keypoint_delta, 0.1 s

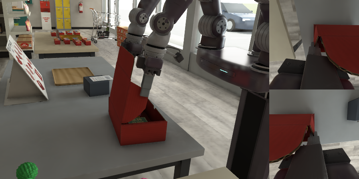R -20 277 981, -18 98 -4, -42 -4 91, 2. L 44 278 736, -17 98 -5, -9 3 100, 2. Base. Camera 472, 1 34 94, 100 -4 0

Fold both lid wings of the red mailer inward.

R503500489495499501506501495 L498500511497500497504502508 B500500500
